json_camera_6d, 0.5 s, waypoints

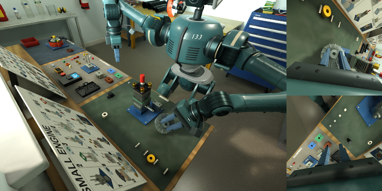R -136 -199 733, -2 74 67, 26 65 -72, 30. L 94 114 553, -65 43 62, -61 -79 -9, 27. Base. Camera 528, 2 -75 -67
{"right": {"position": [-0.136, -0.199, 0.733], "rotation": [0.965, -0.160, 0.206, 0.260, 0.648, -0.716], "gripper": 0.030}, "left": {"position": [0.094, 0.114, 0.553], "rotation": [-0.455, 0.436, -0.776, -0.608, -0.789, -0.087], "gripper": 0.027}, "base": [0.000, 0.000, 0.000]}

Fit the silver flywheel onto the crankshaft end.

{"right": {"position": [-0.136, -0.199, 0.733], "rotation": [0.965, -0.160, 0.207, 0.260, 0.648, -0.716], "gripper": 0.030}, "left": {"position": [0.094, 0.101, 0.575], "rotation": [-0.003, 0.916, -0.402, -0.806, -0.240, -0.541], "gripper": 0.017}, "base": [0.000, 0.000, 0.000]}
